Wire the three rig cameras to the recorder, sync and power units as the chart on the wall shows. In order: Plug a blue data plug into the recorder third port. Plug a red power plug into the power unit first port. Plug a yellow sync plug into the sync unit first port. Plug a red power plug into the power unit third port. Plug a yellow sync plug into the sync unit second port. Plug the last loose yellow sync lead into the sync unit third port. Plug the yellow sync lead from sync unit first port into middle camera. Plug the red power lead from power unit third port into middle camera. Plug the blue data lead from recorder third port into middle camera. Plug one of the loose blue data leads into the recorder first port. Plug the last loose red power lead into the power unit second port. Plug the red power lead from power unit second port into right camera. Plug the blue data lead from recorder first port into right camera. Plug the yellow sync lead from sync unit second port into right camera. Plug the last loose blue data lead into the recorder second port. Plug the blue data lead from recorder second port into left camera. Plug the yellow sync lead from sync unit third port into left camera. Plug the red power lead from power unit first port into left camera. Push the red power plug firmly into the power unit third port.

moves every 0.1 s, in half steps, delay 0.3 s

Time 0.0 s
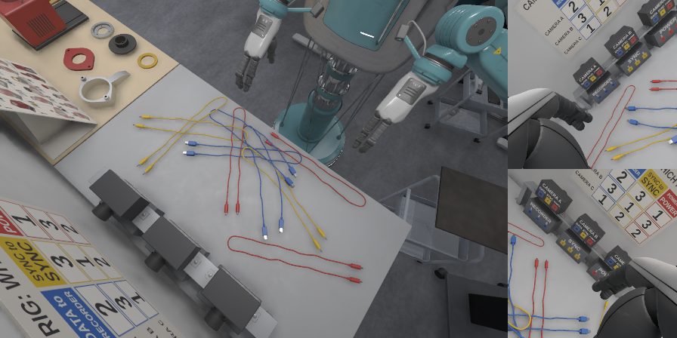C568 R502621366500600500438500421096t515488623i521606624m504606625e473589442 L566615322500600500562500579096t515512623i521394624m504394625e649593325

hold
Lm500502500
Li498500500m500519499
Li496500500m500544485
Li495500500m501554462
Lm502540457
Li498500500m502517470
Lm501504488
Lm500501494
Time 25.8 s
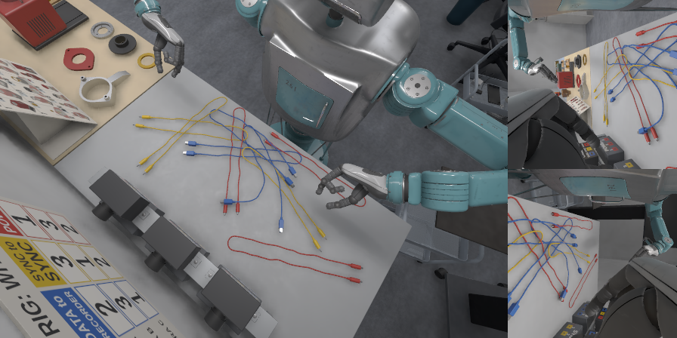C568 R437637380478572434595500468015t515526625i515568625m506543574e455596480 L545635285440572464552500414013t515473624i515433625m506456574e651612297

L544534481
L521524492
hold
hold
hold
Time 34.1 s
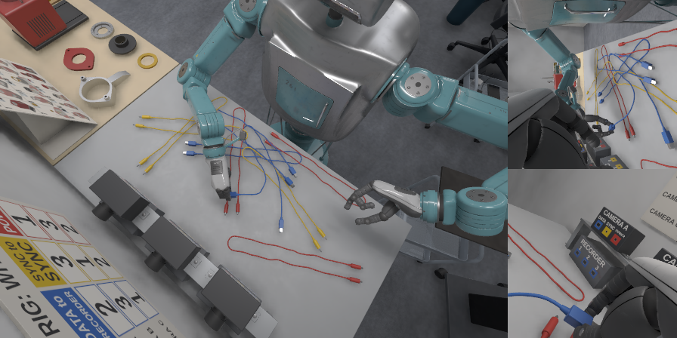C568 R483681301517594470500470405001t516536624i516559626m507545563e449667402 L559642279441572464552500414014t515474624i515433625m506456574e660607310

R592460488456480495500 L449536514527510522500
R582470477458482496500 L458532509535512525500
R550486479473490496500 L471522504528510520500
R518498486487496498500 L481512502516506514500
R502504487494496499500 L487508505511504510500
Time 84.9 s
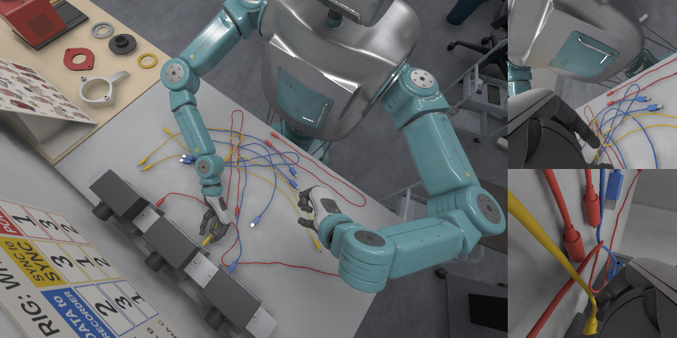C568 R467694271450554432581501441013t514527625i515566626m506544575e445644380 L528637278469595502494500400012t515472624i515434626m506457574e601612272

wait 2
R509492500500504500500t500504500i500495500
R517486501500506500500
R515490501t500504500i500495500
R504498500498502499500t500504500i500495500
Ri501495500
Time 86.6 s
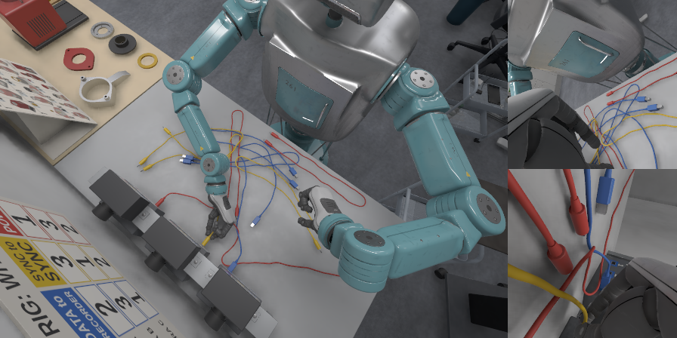C568 R469692271448553433579500439000t515538624i516554626m506544573e446647381 L528637278469595502494500400012t515472624i515434626m506457574e601612272

Rt503523490m500500497
R498500499502502501500i505474488m500500497
R498502495504506502500
R496502489503508504500m500500497
R496502489501506503500
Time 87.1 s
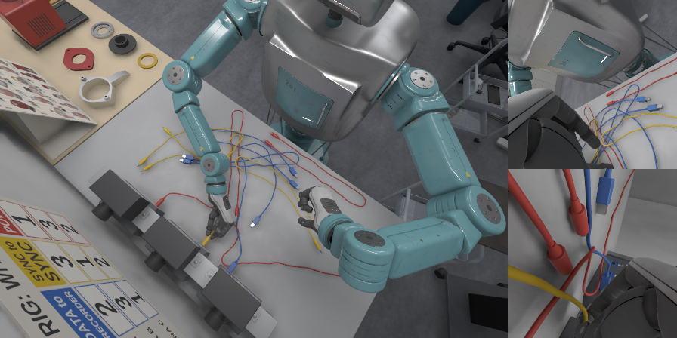C568 R469692271448553433579500439000t515538624i516553626m506544568e446647381 L528637278469595502494500400012t515472624i515434626m506457574e601612272

Rt503524490m500500497
hold
Rm500501498
R492500494499502502500t503528487i506471484
R490502489502504505500t504532485i507467482
R487504485506504507500t504533484i507467481
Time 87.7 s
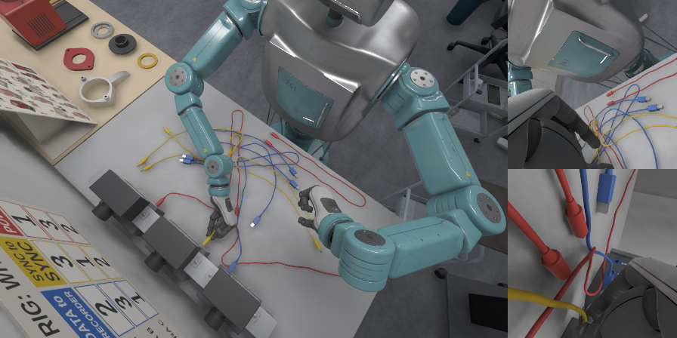C568 R470692270445554436576502436000t515537624i517552626m506544563e448647379 L528637278469595502494500400012t515472624i515434626m506457574e601612272

R486502487i507467481
R492496489
R496492494499500502500
R500492496
hold
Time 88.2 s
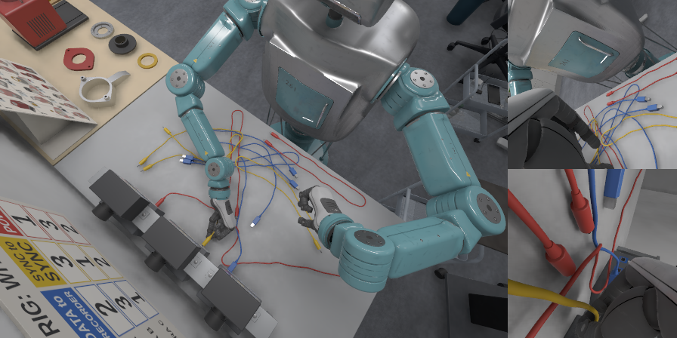C568 R468694269442554439575506434000t515541623i518546624m506545562e449646377 L528637278469595502494500400012t515472624i515434626m506457574e601612272

R501492494500498500500i506473484
R495494491503494504500t506529486i506474485
R492496489504490506500t506527487i505475486
Rt505528488
Rt506528488
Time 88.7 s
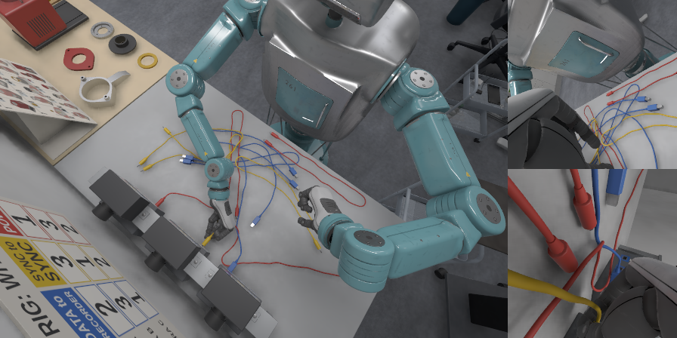C568 R468694269441554439575507434000t513540623i518547624m506545562e449646376 L528637278469595502494500400012t515472624i515434626m506457574e601612272

hold
R498492495
R498492495502498501500t506527488
R495492491505496504500i505476486
R493492488506494507500
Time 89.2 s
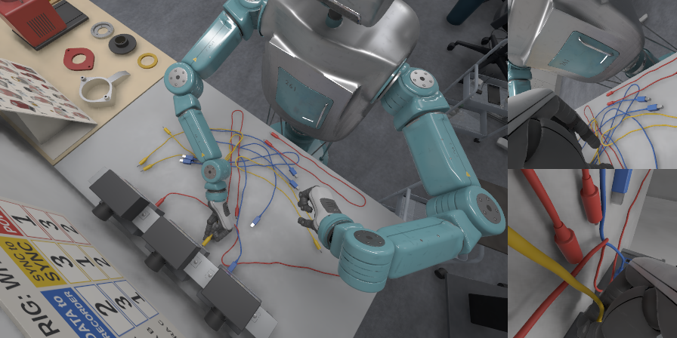C568 R467694268442554438577510437000t512540624i518546624m506545562e449644375 L528637278469595502494500400012t515472624i515434626m506457574e601612272

R492492489
Ri505477487
R494490493
hold
R495490491499500502500t507531485i506473484
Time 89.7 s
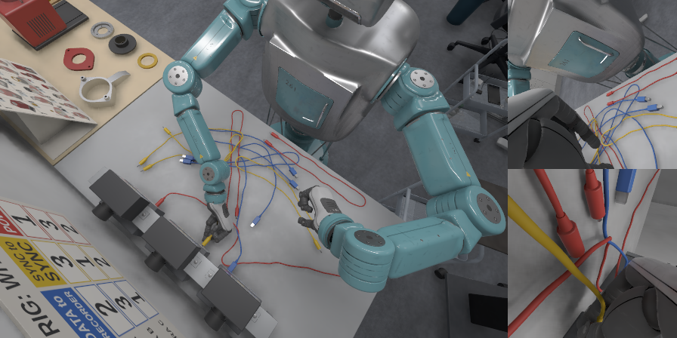C568 R466694267443554438579515440000t512540624i518546624m506545562e449640373 L528637278469595502494500400012t515472624i515434626m506457574e601612272

R492492489502496505500t507534483i506471481
R487492485504494506500t508534483i507470481
hold
R488490488501498503500i506471481
hold
Rt509534483
hold
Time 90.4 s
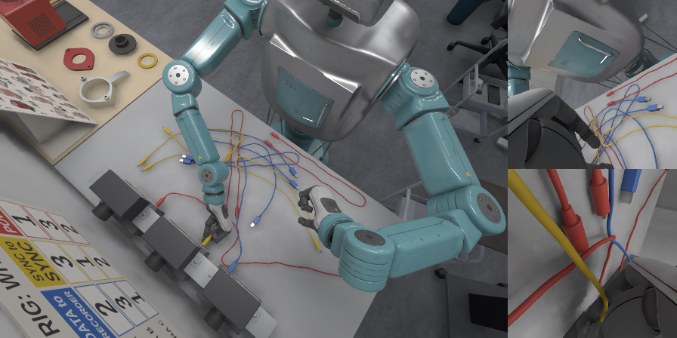C568 R466695267443554438580519442000t511540624i518545623m506545562e449638372 L528637278469595502494500400012t515472624i515434626m506457574e601612272

R492488489501498503500t509534482i506470480
R489488486504496506500
R489488486
R493486488501498503500
hold
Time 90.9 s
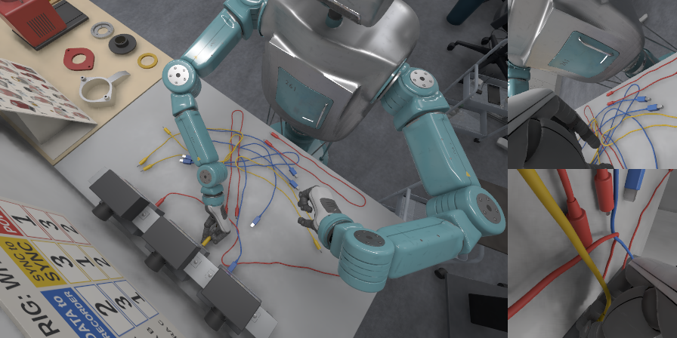C568 R465695266443554438580521444000t510542623i518545623m506545562e449637371 L528637278469595502494500400012t515472624i515434626m506457574e601612272

R494486490
Rt510536480i507468477
R491486487503496504500t510537478i507466475
R488486483504494506500t510538478
R489484481502496505500i507470477m500500501
hold
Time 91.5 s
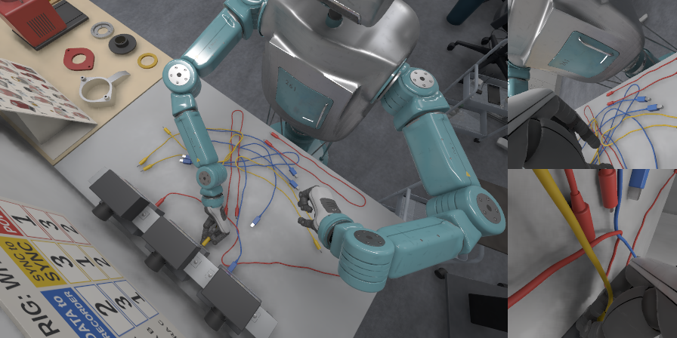C568 R464695266442554439580523445000t510542623i518544623m506545562e450635370 L528637278469595502494500400012t515472624i515434626m506457574e601612272

hold
R488484479501496503500t512539475i508466472
R484482477502494505500t513542471i509464468
R484482477502496505500t513543470i509464467
hold
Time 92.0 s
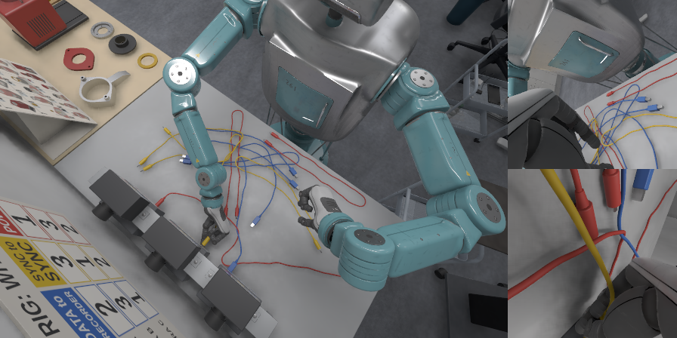C568 R464695266442554439580527447000t510545622i519541622m506545562e451633368 L528637278469595501494500400012t515472624i515434626m506457574e601612272

Ri508470471
Rt511539472i507473474
Ri507473475
hold
hold
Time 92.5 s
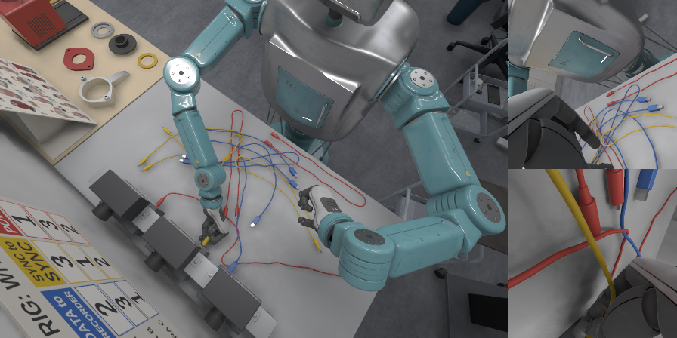C568 R463695266441554439581530449000t511548621i520533617m506546561e451631367 L528637278469595501494500400012t515472624i515434626m506457574e601612272

Ri507472474
hold
hold
hold
hold
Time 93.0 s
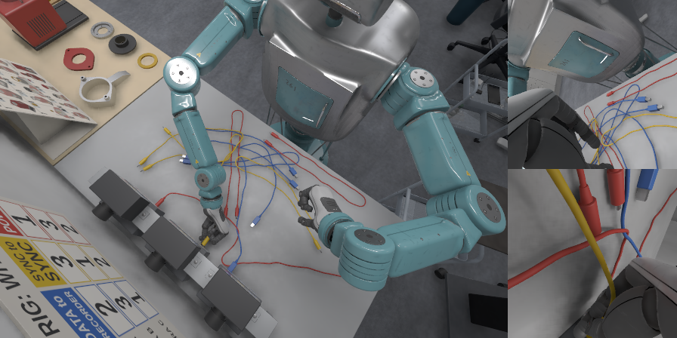C568 R463695266441553439581531449000t511548621i520533618m506546561e451631367 L528637278469595501494500400012t515472624i515434626m506457574e601612272

hold
hold
hold
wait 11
Ri507473475
hold
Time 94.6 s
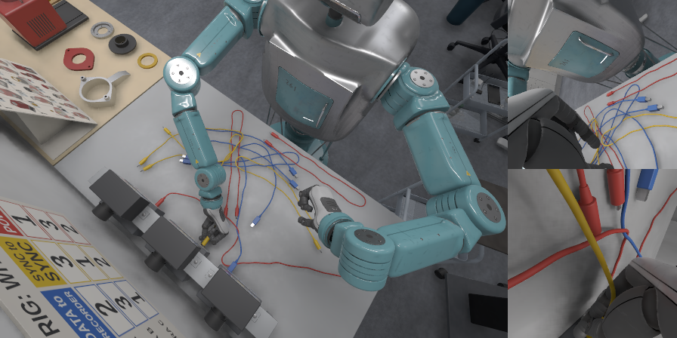C568 R463695266441553439581531449000t511548621i520533617m506546561e451631367 L528637278469595501494500400012t515472624i515434626m506457574e601612272

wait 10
R496492489t510535477i506477479m501499503
R502500501500500500500t506516492i501496496m501499505
R506502505t504490502i496522507m500497510
R509502504500500500500t504480504i495531508m500498508
Rt505480504i494535508m500499508
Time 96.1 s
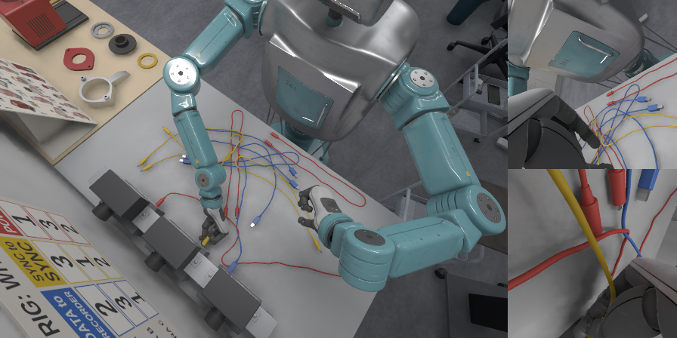C568 R463696266441553439580531449000t511548621i520533617m506546561e451631367 L528637278469595502494500400012t515472624i515434626m506457574e601612272

Rt506480505i494540509m500500506
Ri495531505m500500505
Ri500504501m500500506
Ri500497500m500500506
Ri501495500m500500506
